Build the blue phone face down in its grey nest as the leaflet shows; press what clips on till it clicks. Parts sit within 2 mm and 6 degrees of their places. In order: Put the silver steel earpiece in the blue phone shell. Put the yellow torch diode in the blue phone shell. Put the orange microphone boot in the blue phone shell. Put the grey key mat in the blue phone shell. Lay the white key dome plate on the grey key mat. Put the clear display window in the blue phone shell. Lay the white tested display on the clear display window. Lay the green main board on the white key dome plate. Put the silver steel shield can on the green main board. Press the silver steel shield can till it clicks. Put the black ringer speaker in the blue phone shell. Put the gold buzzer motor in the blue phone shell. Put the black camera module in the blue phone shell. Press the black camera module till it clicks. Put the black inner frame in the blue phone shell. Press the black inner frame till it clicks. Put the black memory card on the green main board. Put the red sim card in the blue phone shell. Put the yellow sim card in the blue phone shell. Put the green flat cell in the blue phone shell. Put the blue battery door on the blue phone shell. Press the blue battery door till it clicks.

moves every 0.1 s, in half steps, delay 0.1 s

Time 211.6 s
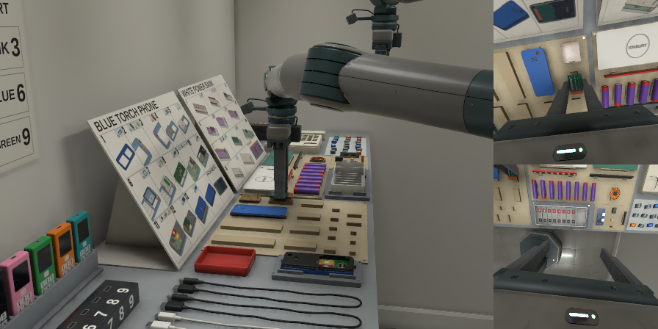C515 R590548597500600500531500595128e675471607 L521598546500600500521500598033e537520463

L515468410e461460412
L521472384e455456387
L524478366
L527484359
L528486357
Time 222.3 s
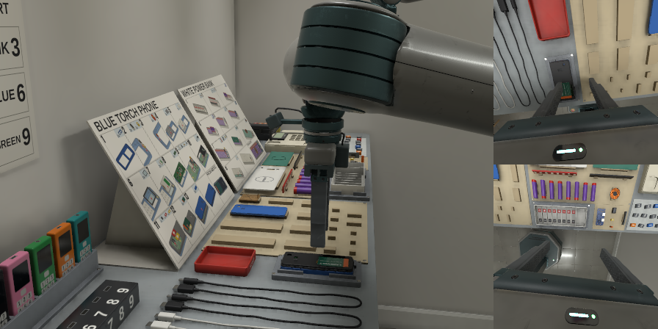C515 R590548596500600500531500595128e675471607 L531591468500600500521500598067e526508382

L451494623e485504622
L451496623e489510622
L449500624e494516621
L449502624e499520626
L449506624e504524627
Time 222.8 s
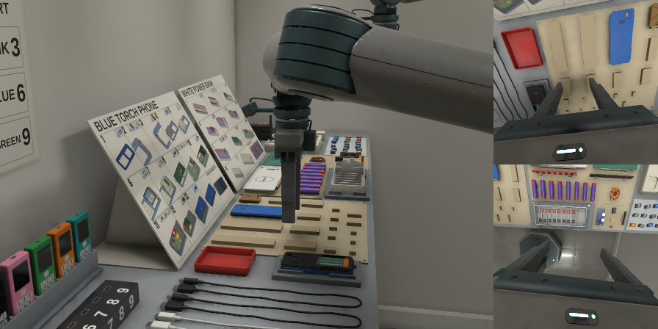C515 R590548597500600500531500595128e675471607 L522590491500600499521501598067e524508407

L449508624e511526627
L450512621
L451514619
L459520597
L470524575
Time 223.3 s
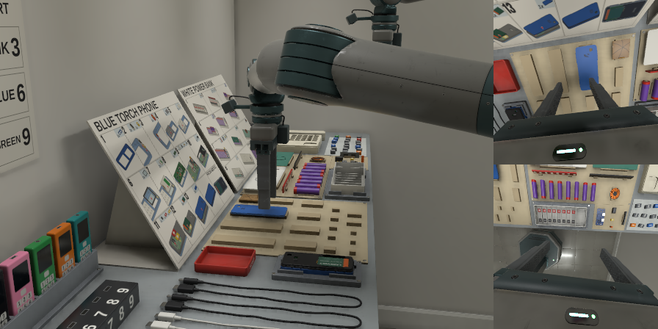C515 R590548597500600500531500595128e675471607 L511593519501600499521501598067e526513433

L481526543
L489524520
L496516505
L500508500
hold
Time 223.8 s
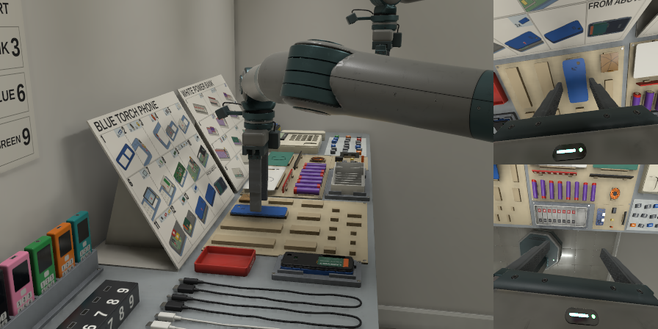C515 R590548596500600500531500595128e675471607 L507598527500600500521500598067e528519445

L502498499500500500500
hold
hold
L501498497
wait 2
L501504497
L502510499
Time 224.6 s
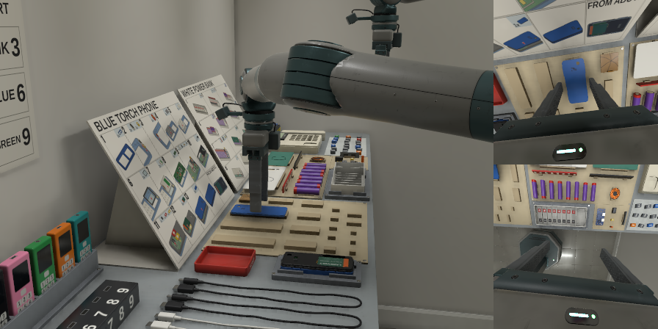C515 R590548597500600500531500595128e675471607 L507598527500600500521500598067e528519445

L502514499
L502514499500500500493
L501510497
L501506497
hold
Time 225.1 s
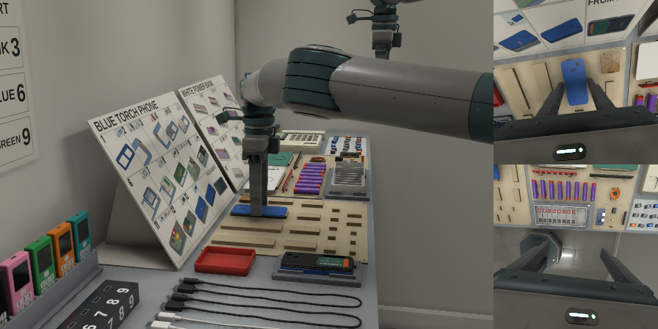C515 R590548597500600500531500595128e675471607 L507601527500600500521500598060e528521445

hold
L502500496500500500490
hold
hold
hold
